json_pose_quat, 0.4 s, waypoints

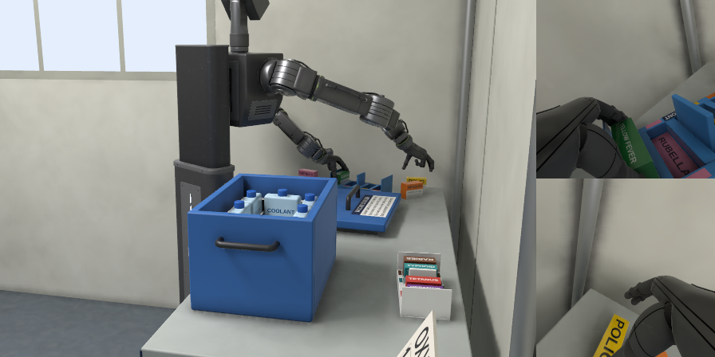R 668 -316 97, 28 19 -94, 56 -83 0, 81, tips 12 -11 103, 20 89 104, 6 89 105, -9 34 55, -18 33 50. L 513 -71 49, 31 -31 -90, -94 -24 -24, 73, tips 13 4 105, 21 -84 106, 5 -80 106, -9 -36 47, -18 -35 43. Base. Camera -1266 -1551 580, 66 71 -23, 73 -68 0
{"right": {"position": [0.668, -0.316, 0.097], "rotation": [0.050, -0.941, -0.290, -0.167], "gripper": 0.081, "thumb": [0.012, -0.011, 0.103], "index": [0.020, 0.089, 0.104], "middle": [0.006, 0.089, 0.105], "ring": [-0.009, 0.034, 0.055], "little": [-0.018, 0.033, 0.050]}, "left": {"position": [0.513, -0.071, 0.049], "rotation": [0.023, 0.754, -0.618, 0.223], "gripper": 0.073, "thumb": [0.013, 0.004, 0.105], "index": [0.021, -0.084, 0.106], "middle": [0.005, -0.080, 0.106], "ring": [-0.009, -0.036, 0.047], "little": [-0.018, -0.035, 0.043]}, "base": [0.000, 0.000, 0.000]}

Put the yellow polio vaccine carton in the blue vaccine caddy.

{"right": {"position": [0.668, -0.316, 0.077], "rotation": [0.052, -0.939, -0.297, -0.166], "thumb": [0.012, -0.010, 0.103], "middle": [0.006, 0.090, 0.105], "little": [-0.017, 0.033, 0.049]}, "left": {"position": [0.514, -0.072, 0.050], "rotation": [0.024, 0.754, -0.618, 0.223], "gripper": 0.072, "thumb": [0.013, 0.005, 0.105], "ring": [-0.009, -0.035, 0.047]}}
